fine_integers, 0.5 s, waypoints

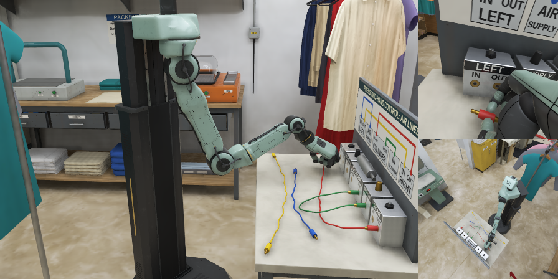R 416 527 23, -11 38 -92, 96 29 0, 3, tips 22 39 128, 24 69 130, 8 53 78, -14 49 70. Base. Camera 1097 -962 707, -64 69 -34, 74 67 -2
41643,52702,2274,-16672,-22378,-3479,277,2245,3897,12828,2440,6877,13029,801,5291,7792,-1360,4922,7034,0,0,0

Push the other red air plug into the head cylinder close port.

47179,45637,3475,-23106,-16946,-4679,0,2445,4937,12410,2643,5956,12630,800,5393,7583,-1364,5204,6743,-6,0,-2
